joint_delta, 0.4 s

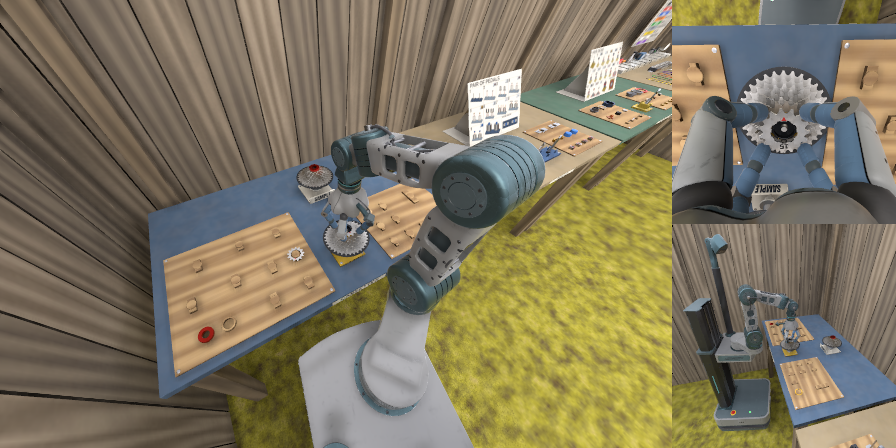R joints 41 -59 -9 126 0 63 -39, 438 -28 122, 0 0 -100, 55 84 0, 59, tips 0 -39 157, 39 0 158, 0 39 157, -39 0 157. Torso joints 551. Base. Camera 14 140 674, 62 -19 -76, -30 -95 0

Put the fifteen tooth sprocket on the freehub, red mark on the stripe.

R499498501507502492501485t500504500i493500498m500495499r506500498 B500500500
